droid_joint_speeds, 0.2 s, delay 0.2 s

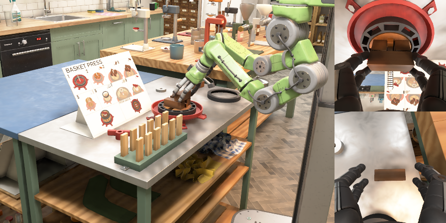R joints 34 -24 79 56 158 93 -128, 528 -469 79, 50 -21 -84, -39 -92 0, 102, tips 18 -59 147, 18 59 147, -18 59 147, -18 -59 147. L joints -27 -35 72 87 136 113 62, 484 28 119, 52 -13 -85, 25 97 1, 84, tips 18 51 146, 18 -49 147, -18 -49 147, -18 51 146. Torso joints 674. Base. Camera 87 1549 630, 28 -89 -36, -95 -30 2

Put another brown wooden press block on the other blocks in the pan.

[-0.01, 0.00, -0.01, 0.00, 0.00, -0.01, 0.01, 0.19, 0.000, 0.000, 0.000, 0.000, 0.000, 0.000, 0.000, 0.000, 0.000, 0.000, 0.000, 0.000, 0.00, 0.00, 0.00, 0.00, 0.00, 0.00, 0.00, 0.31, 0.000, 0.059, 0.000, 0.000, -0.079, 0.002, 0.000, -0.079, 0.002, 0.000, 0.086, 0.002, 0.000, 0.000, 0.000, 0.00]
